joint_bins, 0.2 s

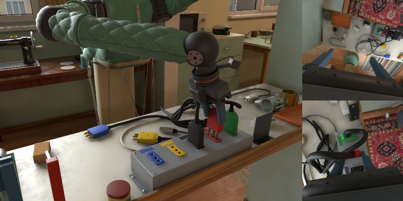R joints 92 31 -96 63 -69 76 120, 1008 -183 1013, 0 33 -94, 100 0 -1, 49. L joints 120 27 -96 69 -68 106 -136, 884 149 1426, 0 0 -100, 0 -100 0, 110. Torso joints 688. Camera 1478 -676 1338, -79 48 -39, 52 85 -1

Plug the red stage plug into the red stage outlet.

126 129 129 128 129 125 126 91 128 128 128 128 128 128 128 255 128
